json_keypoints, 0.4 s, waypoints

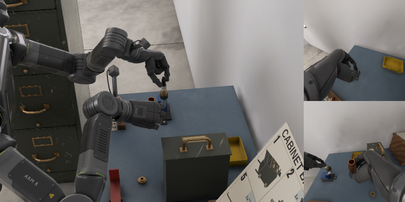R 495 -61 230, 23 68 -70, 95 -32 0, 20, tips 15 29 124, 21 64 126, 4 64 125, -12 59 122, -28 61 110. L 558 106 208, 31 -31 -90, -72 -70 -1, 10, tips 15 -29 124, 15 -65 125, 7 -43 74, -10 -40 65, -21 -39 60. Base. Camera 355 -1179 1185, 10 77 -63, 99 -15 -3
{"right": {"points": [467.6, -143.1, 313.2, 476.0, -54.9, 229.9, 513.8, -67.7, 229.7], "thumb": [15.5, 29.2, 124.2], "index": [21.5, 64.5, 125.7], "middle": [4.3, 63.9, 125.0], "ring": [-12.4, 58.6, 121.8], "little": [-27.7, 61.0, 109.5]}, "left": {"points": [520.9, 143.5, 315.3, 547.3, 95.3, 207.5, 569.1, 116.4, 207.7], "thumb": [14.7, -28.8, 124.0], "index": [15.5, -64.9, 125.3], "middle": [6.6, -43.4, 73.6], "ring": [-9.5, -40.4, 64.9], "little": [-21.0, -39.5, 59.5]}, "base": [0.0, 0.0, 0.000]}

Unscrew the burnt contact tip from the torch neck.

{"right": {"points": [467.9, -143.3, 313.4, 483.4, -57.7, 229.8, 506.5, -65.4, 229.8], "thumb": [17.2, 44.8, 119.9], "index": [20.7, 53.0, 122.4], "middle": [4.0, 58.8, 123.0], "ring": [-12.4, 58.2, 121.8]}, "left": {"points": [547.9, 124.2, 326.0, 547.7, 98.1, 207.9, 572.6, 115.2, 208.0], "thumb": [14.9, -28.6, 123.4], "index": [15.4, -64.6, 125.3], "middle": [6.6, -43.6, 73.2], "ring": [-9.5, -40.4, 66.2], "little": [-20.7, -39.5, 59.5]}, "base": [-0.3, 0.3, 0.000]}
